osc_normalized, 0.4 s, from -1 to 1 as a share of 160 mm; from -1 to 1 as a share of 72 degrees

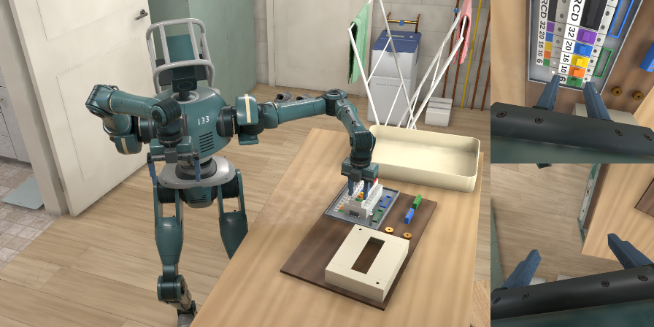R 485 -12 347, 0 0 -100, 0 100 0, 110. L 302 560 108, -2 1 -100, 57 82 0, 40. Base. Camera 1746 150 1173, -85 2 -53, 6 100 -5

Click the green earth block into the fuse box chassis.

[0.000, 0.000, 0.000, 0.000, 0.000, 0.000, -1.00, -0.084, 0.548, 0.070, -0.004, -0.006, 0.001, 0.49, 0.000, 0.000, 0.000]
